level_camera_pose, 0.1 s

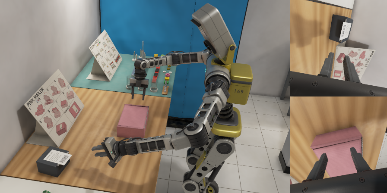R -14 964 1555, -5 96 -27, 99 2 -14, 56. L -202 960 1052, -84 44 32, -41 -90 16, 24. Base. Camera 1099, 2 52 85, 100 -3 0
R496741639495596473599502486056 L449740513416544532459410516024 B500500500

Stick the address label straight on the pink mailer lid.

R497741639 B506500501
